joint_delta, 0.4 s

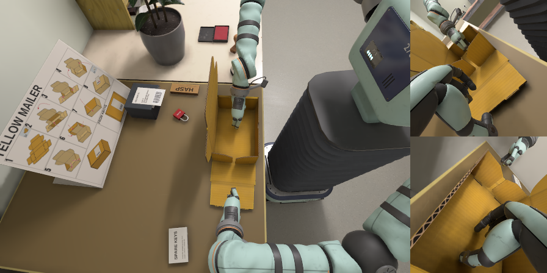R joints 82 42 -97 102 81 -31 21, 428 -5 15, 0 0 -100, 31 95 0, 25, tips 12 11 105, 13 61 105, 5 36 61. L joints 37 44 -13 68 135 -118 -45, 480 299 37, -2 -17 -98, 10 98 -17, 28, tips 13 -11 90, 13 -68 91, 5 -37 62. Torso joints 316. Base. Camera 520 371 680, 5 -44 -90, -100 4 -7

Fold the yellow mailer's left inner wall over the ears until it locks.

R495496498493497502497499t500502500i500503500m500500500 L502494499496491504498501t500500500i500500500m500500500 B500500500
